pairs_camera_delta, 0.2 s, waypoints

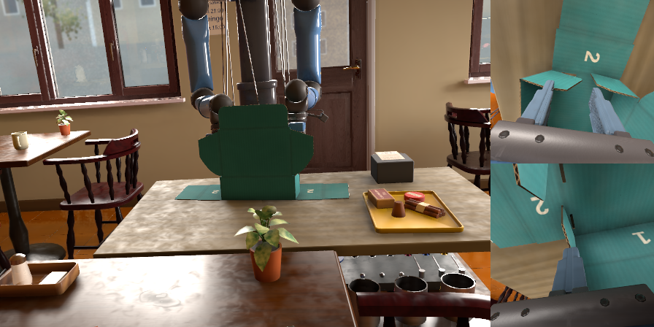R -80 25 1455, 0 99 -12, 98 -2 -20, 0. L 178 -18 1484, 6 98 18, -19 18 -96, 52. Base. Camera 484, -7 -96 -26

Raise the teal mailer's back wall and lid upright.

R: position x=-1 y=+8 z=-1 rotation rx=-0.1 ry=-0.1 rz=+0.1 grip=+1 | L: position x=-4 y=+12 z=-19 | base forward=+0 left=+0 turn_left=+0.0
